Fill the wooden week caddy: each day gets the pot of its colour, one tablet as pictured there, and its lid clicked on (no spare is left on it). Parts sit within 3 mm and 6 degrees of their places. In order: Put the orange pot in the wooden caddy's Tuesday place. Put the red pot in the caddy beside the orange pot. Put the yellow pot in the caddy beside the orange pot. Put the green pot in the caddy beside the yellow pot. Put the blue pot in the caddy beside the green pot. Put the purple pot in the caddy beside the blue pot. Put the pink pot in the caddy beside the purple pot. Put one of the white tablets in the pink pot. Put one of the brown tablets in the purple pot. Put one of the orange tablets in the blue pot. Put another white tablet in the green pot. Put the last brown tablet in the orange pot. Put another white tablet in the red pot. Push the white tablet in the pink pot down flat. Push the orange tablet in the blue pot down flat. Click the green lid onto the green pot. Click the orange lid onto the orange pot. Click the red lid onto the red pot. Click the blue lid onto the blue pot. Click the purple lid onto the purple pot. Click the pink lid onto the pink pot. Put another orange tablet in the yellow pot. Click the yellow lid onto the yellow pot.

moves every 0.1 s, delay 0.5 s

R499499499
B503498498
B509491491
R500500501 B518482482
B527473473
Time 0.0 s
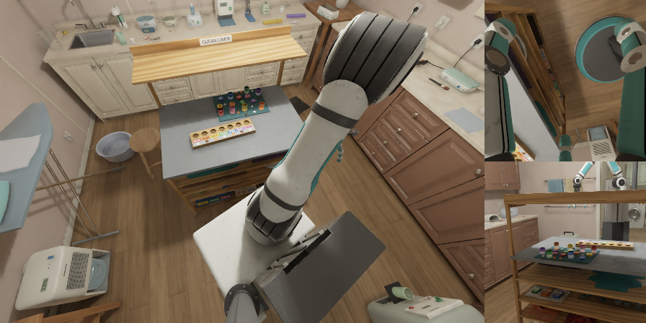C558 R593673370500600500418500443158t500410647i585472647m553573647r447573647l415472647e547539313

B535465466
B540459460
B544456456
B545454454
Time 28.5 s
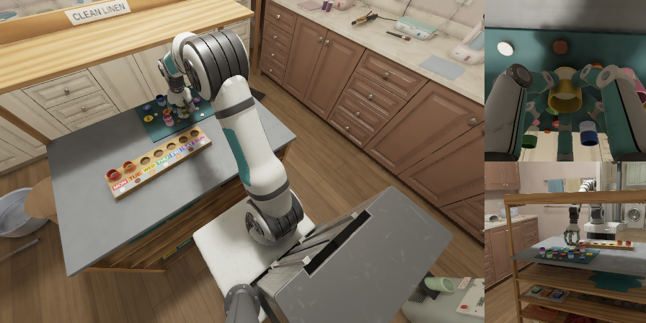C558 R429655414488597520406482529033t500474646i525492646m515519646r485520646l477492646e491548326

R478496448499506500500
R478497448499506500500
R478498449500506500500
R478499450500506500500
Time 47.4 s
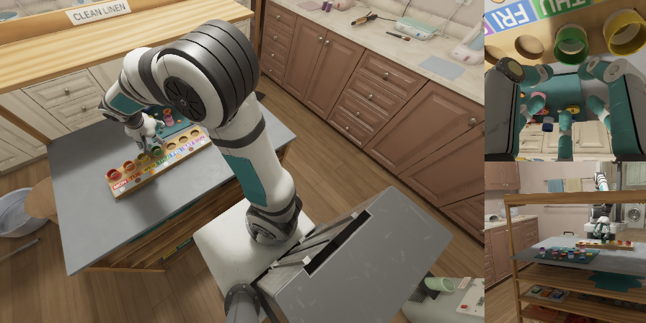C558 R408646372488593534415472545056t500464647i535489647m521529647r479529647l466489646e490538304

R492502555505492504500
R493502555505493503500
R492502554505493503500
R492501551505493503500
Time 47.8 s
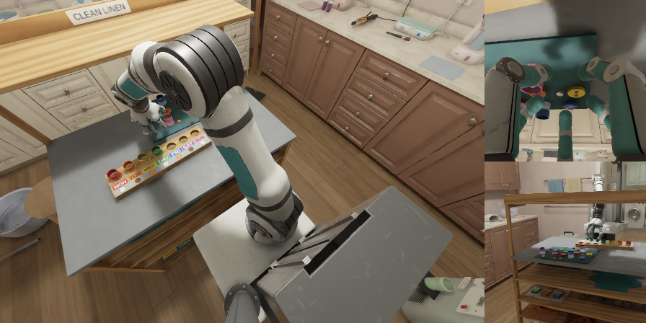C558 R404648395481590538412467534056t500464647i535489647m521529647r479529647l466489646e485544314

R493501545505494503500
R493500540505495503500
R494500532504496502500
R495500524503497502500
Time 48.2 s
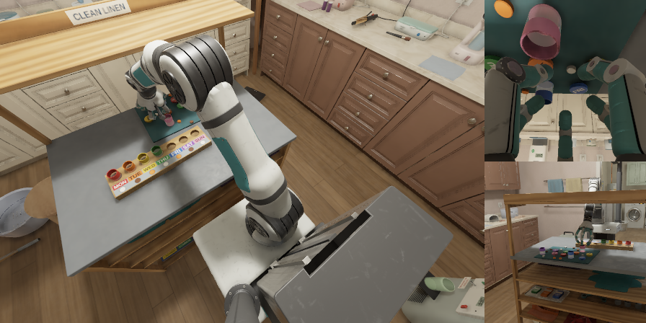C558 R400649418473587542411461522056t500464647i535489647m521529647r479529647l466489646e481553327

R498499514
hold
hold
hold
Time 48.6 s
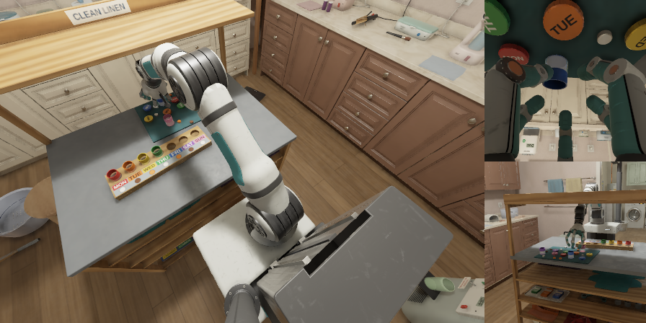C558 R397650437466583544411457512056t500464647i535489647m521529647r479529647l466489646e479563336

R501507500494500495500
R501514501488500491500
R500517501487500489500
R501514500488500490500
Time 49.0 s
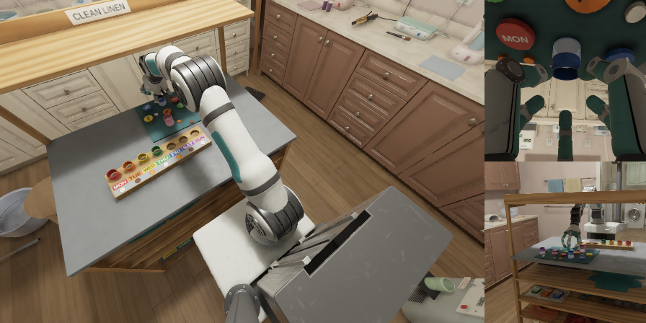C558 R395650442464582545411456509056t500464647i535489647m521529647r479529647l466489646e478566338

R501511500490500492500
R502508500492500494500
R502504499
hold
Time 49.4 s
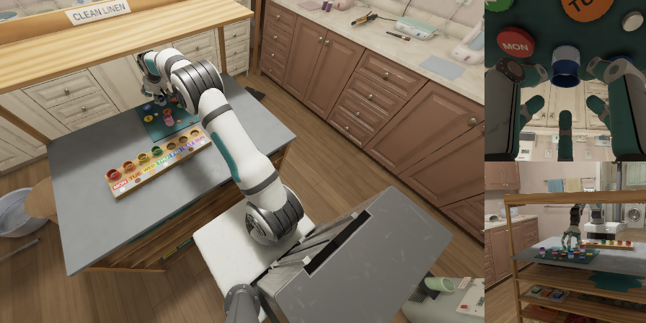C558 R395654442471589536407465513056t500464647i535489647m521529647r479529647l466489646e474575343

R501498499
hold
R501500500t500503500i498501500m499499500r501498500l501501500
R501500501t500506500i495502500m497496500r503495500l504502500
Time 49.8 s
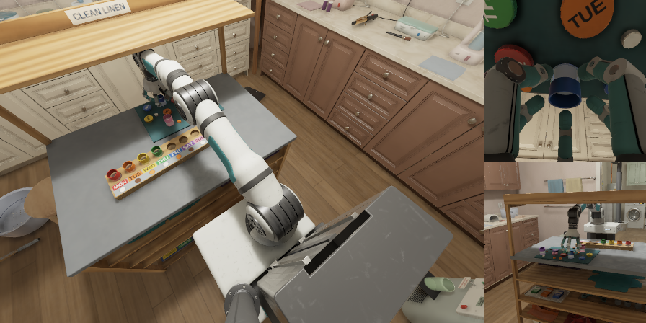C558 R396659442482596523404477517056t500464647i535489647m521529647r479529647l466489646e471589348

R501501501t500506500i495502500
Rt500506500i495502500m497496500r504495500l504501500
Rt500506500i495502500m497496500r504495500l504501500
R502499499t500506499i495501499m497496500r504495499l504501500
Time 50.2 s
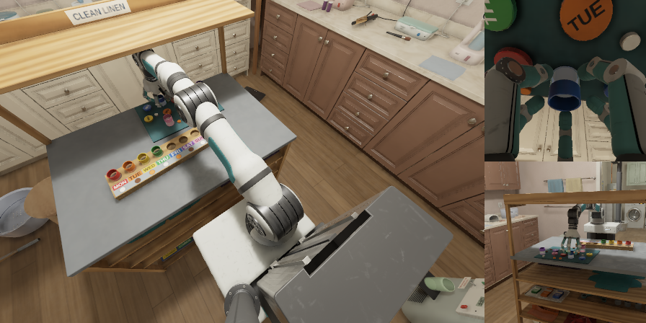C558 R396659442482595523404477517056t500464647i535489647m521529647r479529647l466489646e471589348

Rt500506499i495501499m497496500r504495499l504501500
Rt500501499i497500500m497496500r501499499l504501500
Ri499500500m499498500l504501500
R502496499m500500499l504501500
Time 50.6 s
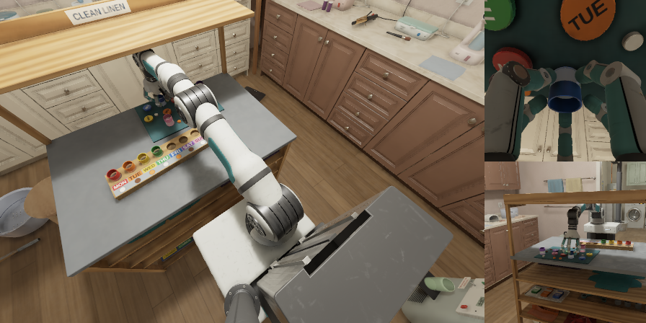C558 R395660442482595523404477517043t500471647i529491647m518525647r483524647l470491646e471590348

R502493497l504502500
R501492490502501501500t500502499i496501498m497496498r502497499l502501499
R499494481505503502500t500505498i491503496m494492497r505493497l506502497
R499494476507503503500t500506498i490503496m493491496r506492496l508502496
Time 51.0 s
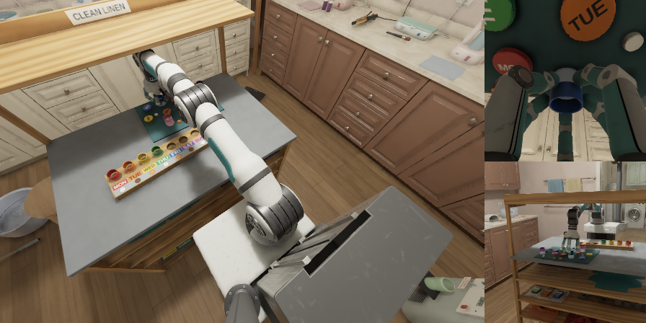C558 R396660442482595523404477517037t500474647i526492647m516522647r484522647l475492646e471590348

R501493467506504502500
R502492457505506502500l508503496
R505490449504507501500t500506497i491503496
R510489446502508500500i490503496
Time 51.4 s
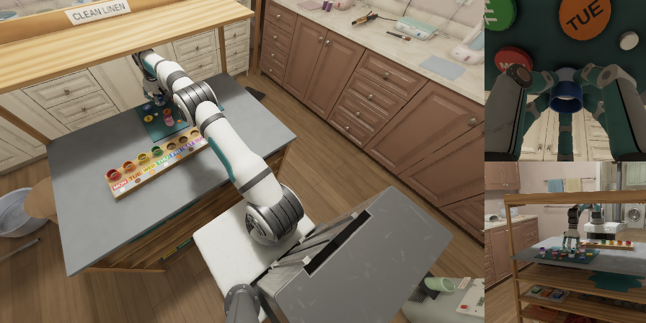C558 R395658440481595525405476518036t500474646i526492647m516521646r484522647l477492647e472580344

R516489446499509499500t500507497m494492496r505493496l509503496
R520491447497509499500i488504495m493491495r506492496l510504495
R524493449496509499500t500508496i487504494m493490494r507491495l511504494
R527495450495510498500
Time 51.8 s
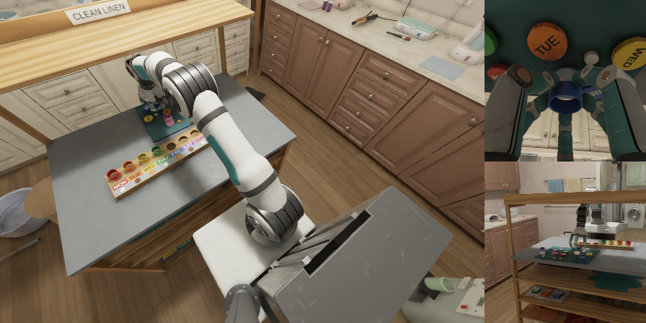C558 R395655425480591535407471523034t500475646i525492646m515520646r485521646l477492646e475561331

R530497451494509498500m493490495
R531499453494508499500
R531500455494508500500
R530501459495507500500
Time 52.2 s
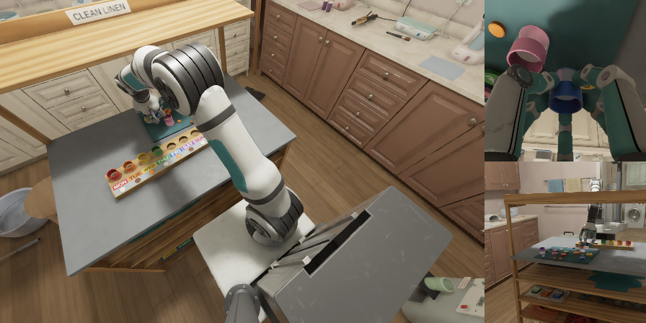C558 R402651402485592537411471534034t500475646i525492646m515520646r485521646l477492646e482548317

R526501465495505499500
R521502472496504499500
R513501484
R506500494499501500500
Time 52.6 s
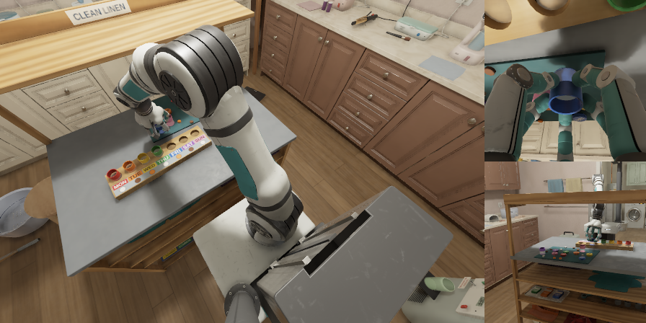C558 R414650382490594532415475547034t500475646i525492646m515520646r485521646l478492646e491539307

hold
hold
hold
hold
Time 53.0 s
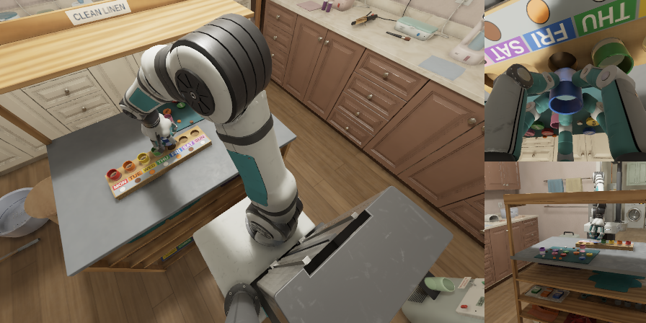C558 R423651368493596528419478555034t500475646i525492646m515520646r485521646l478492646e497535301

R501503500497500500500
R501507501495500500500
R502509502
R502509501
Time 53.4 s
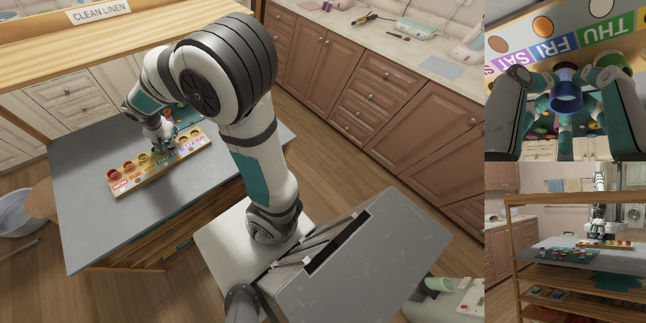C558 R424652367493596527419478555034t500475646i525492646m515520646r485521646l478492646e497535301

R502505499
hold
hold
R501499500
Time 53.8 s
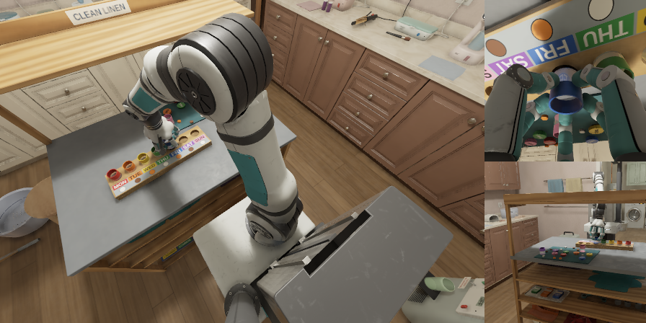C558 R424654367493597523419481556034t500475646i525492646m515520646r485521646l478492646e496536303

Rt500506498i490503496m494493497r505493497l508503497
R501501500t500502499i497501499m498497499r502498499l503501499
R501503500t500499500i501500500m500500499r500501500l499500500
R501503500m501500500
R501502500t500499500m500501500r499500500
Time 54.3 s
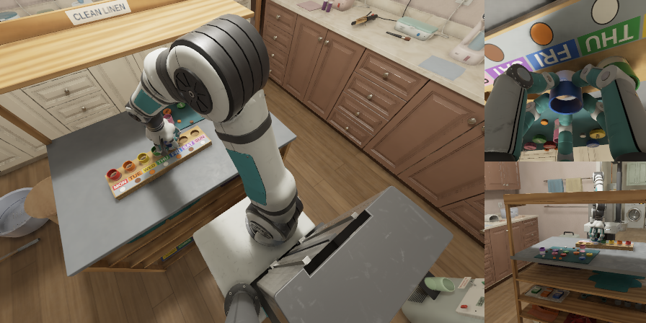C558 R424656367493597523419481556034t500475646i525492646m515520646r485521646l478492646e495536303

Ri501500500m500501500r499501500l499500500
Rt500497500i503499500m501502500r498502500l497499500
R502496500t500493500i506498500m504506500r496506500l492497500
R502493500t500492500i506498500m505507500r495506500l491497500
R501486500
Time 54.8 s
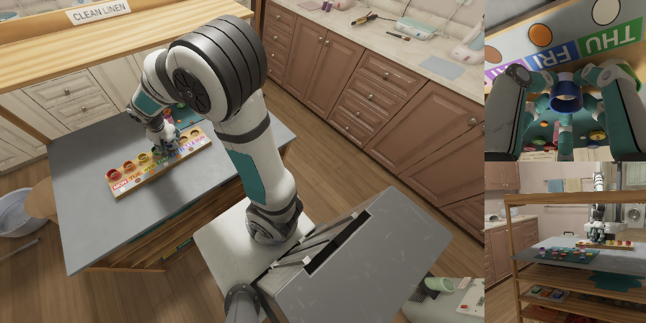C558 R424657367493597523419481556037t500474646i527491647m516521647r485522646l476492646e494537304

R501480499
R501480499
R502485502
R503490515
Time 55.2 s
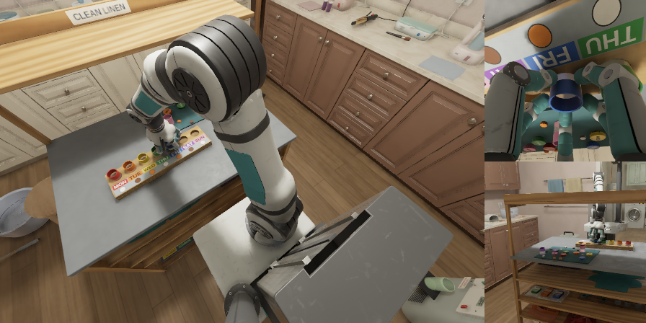C558 R424657367493597523419481556046t500469646i531490647m518525647r482525646l472490646e495536303

R505494530502499501500
R508498543504499501500
R510500550505499501500
R511502553505498502500t500499500
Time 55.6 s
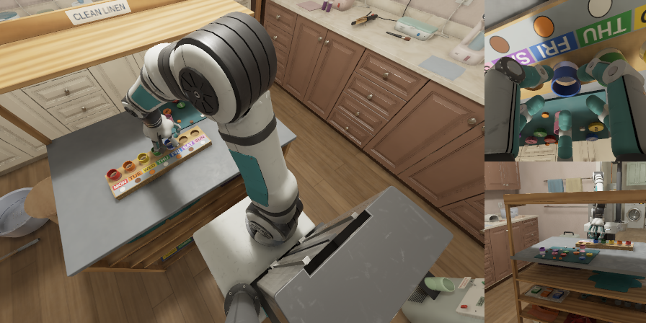C558 R424650367493597523419481556055t500465646i534489647m521529647r479529646l466489646e498535301

R511503554505498502500
R512502555505498502500
R512501555506498502500
R513501554506498502500
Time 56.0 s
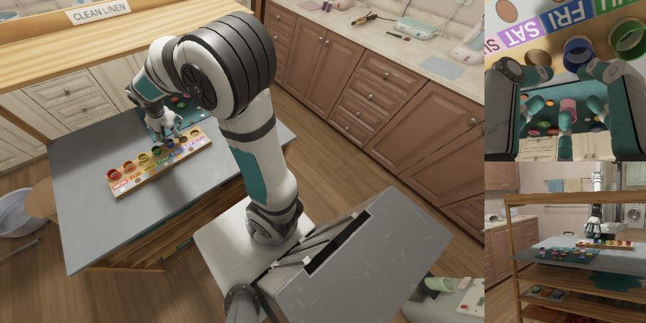C558 R426648381492596526419478554055t500465646i534489647m521529647r479529646l466489646e496537307

R513500554506497502500
R513500555506497502500
R512500555506498502500
R512500554506498502500
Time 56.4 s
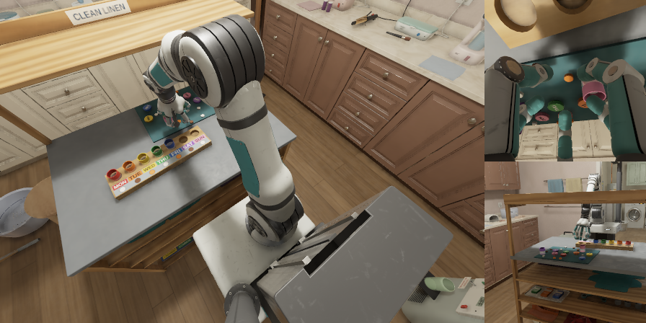C558 R430649405488594532418473550056t500464646i534489647m521529647r479529646l466489646e495542317

R512499554506498501500
R512499553506498501500
R511500551505498502500
R511499547505499502500
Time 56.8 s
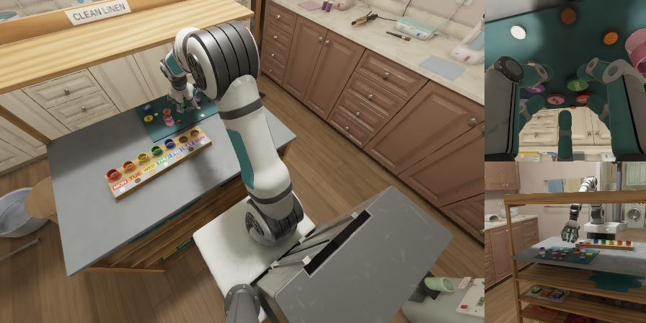C558 R435650429485591539417467545056t500464646i534489647m521529647r479529646l466489646e494548329

R510499543505499501500
R508499535504499501500
R506500526503499501500
R503499514
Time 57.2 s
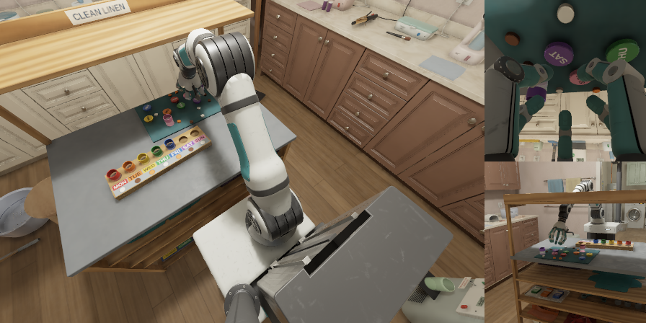C558 R440650452482587545416462539056t500464646i534489647m521529647r479529646l466489646e494558341

hold
hold
hold
hold
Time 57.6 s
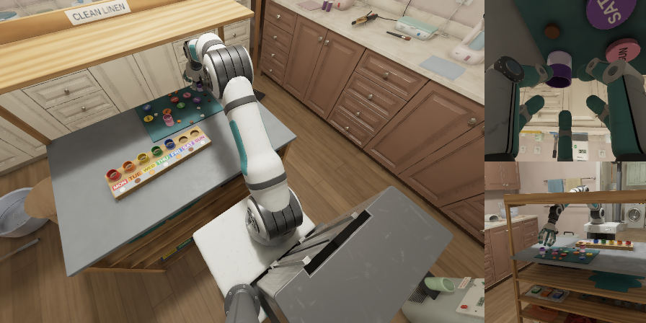C558 R443650469480585549416459536056t500464646i534489647m521529647r479529646l466489646e494567349

R501499500
R501503500497500499500
R500510501491500497500
R499515501488500495500
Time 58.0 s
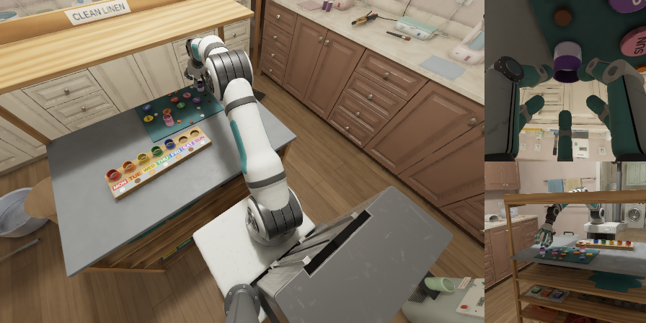C558 R444650471479584550416458535056t500464646i534489647m521529647r479529646l466489646e494568350

R499515501487499494500
R499512500489499495500
R500509500491500497500
R501506499494500498500
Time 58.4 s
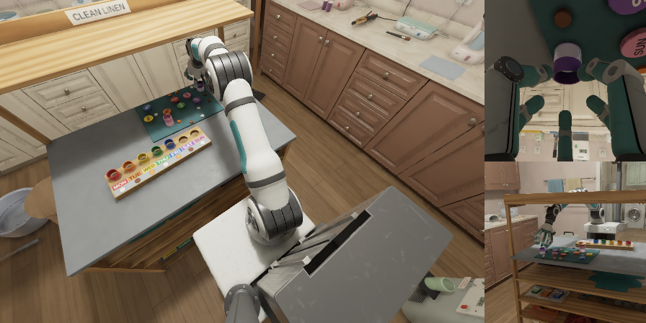C558 R443652472481587545415462537056t500464646i534489647m521529647r479529646l466489646e493572352

hold
hold
hold
hold
